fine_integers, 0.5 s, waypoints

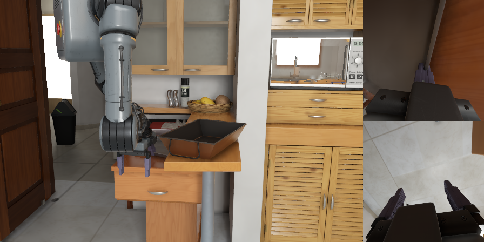R 151 30 142, 0 1 -100, 80 -60 0, 94. L 436 622 18, 34 20 -92, -79 -47 -40, 2. Base. Camera -200 -1175 597, 40 89 -20, 91 -41 0
15086,3022,14206,-28018,-14108,-50,9400,43570,62214,1786,-24103,13698,-2815,238,0,0,0

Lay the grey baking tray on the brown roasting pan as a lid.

15055,2988,14217,-28019,-14110,-46,9400,43464,62157,4076,-24058,13681,-2809,0,4,1,1
